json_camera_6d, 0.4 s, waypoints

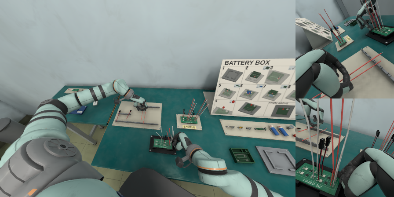R 119 208 480, -45 45 77, 20 -79 58, 0, tips 18 37 68, 14 42 105, 5 37 63. L -29 74 596, 23 83 51, -96 12 25, 0, tips 15 -34 90, 16 -44 92, 5 -37 57. Base. Head 29 39. Camera 532, -9 -66 -75
{"right": {"position": [0.119, 0.208, 0.480], "rotation": [-0.873, -0.412, -0.263, 0.200, -0.792, 0.576], "gripper": 0.000, "thumb": [0.018, 0.037, 0.068], "index": [0.014, 0.042, 0.105], "middle": [0.005, 0.037, 0.063]}, "left": {"position": [-0.029, 0.074, 0.596], "rotation": [-0.148, 0.546, -0.824, -0.961, 0.118, 0.251], "gripper": 0.000, "thumb": [0.015, -0.034, 0.090], "index": [0.016, -0.044, 0.092], "middle": [0.005, -0.037, 0.057]}, "base": [0.000, 0.000, 0.000], "head": [0.498, 0.681]}

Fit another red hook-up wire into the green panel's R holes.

{"right": {"position": [0.119, 0.208, 0.483], "rotation": [-0.873, -0.412, -0.261, 0.201, -0.792, 0.577], "gripper": 0.000, "thumb": [0.018, 0.038, 0.068], "index": [0.012, 0.053, 0.107], "middle": [0.005, 0.037, 0.063]}, "left": {"position": [-0.029, 0.067, 0.562], "rotation": [-0.260, 0.648, -0.716, -0.908, 0.088, 0.410], "gripper": 0.000, "thumb": [0.015, -0.038, 0.088], "index": [0.017, -0.041, 0.090], "middle": [0.005, -0.037, 0.055]}, "base": [0.000, 0.000, 0.000], "head": [0.497, 0.681]}
